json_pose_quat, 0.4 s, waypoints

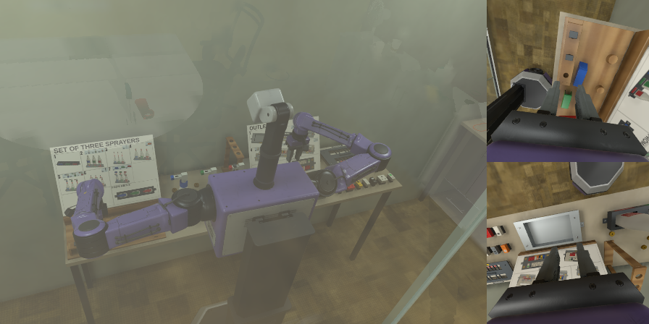R 405 -336 274, 1 0 -100, -4 100 0, 34. L 333 537 121, 0 0 -100, 100 3 0, 32. Base. Camera -717 455 1361, 68 -33 -65, -34 -93 12
{"right": {"position": [0.405, -0.336, 0.274], "rotation": [0.003, -0.019, 1.000, 0.001], "gripper": 0.034}, "left": {"position": [0.333, 0.537, 0.121], "rotation": [0.001, 0.698, 0.716, -0.002], "gripper": 0.032}, "base": [0.000, 0.000, 0.000]}

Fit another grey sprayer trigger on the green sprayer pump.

{"left": {"position": [0.326, 0.584, 0.094], "rotation": [0.000, 0.698, 0.717, 0.002]}}
